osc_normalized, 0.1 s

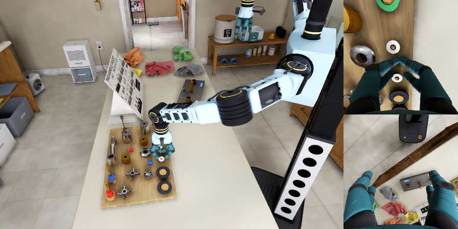R 364 -192 368, 0 0 -100, 0 100 0, 112, tips 19 -66 131, 19 66 131, -19 66 131, -19 -66 131. L 472 472 27, 0 0 -100, -83 -56 -1, 0, tips 19 4 131, 19 -9 131, -19 -23 132, -19 14 129. Base. Camera 67 1038 767, 42 -68 -61, -86 -50 -4

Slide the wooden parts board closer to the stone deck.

[0.001, -0.003, -0.001, 0.000, 0.000, 0.000, -1.00, 0.000, 0.000, 0.000, 0.000, 0.000, 0.000, 0.000, 0.000, 0.000, 0.000, 0.000, 0.000, -0.034, -0.039, 0.002, 0.000, 0.000, 0.000, 1.00, 0.000, 0.000, 0.000, 0.000, 0.000, 0.000, 0.000, 0.000, 0.000, 0.000, 0.000, 0.000, 0.000, 0.000, 0.000]
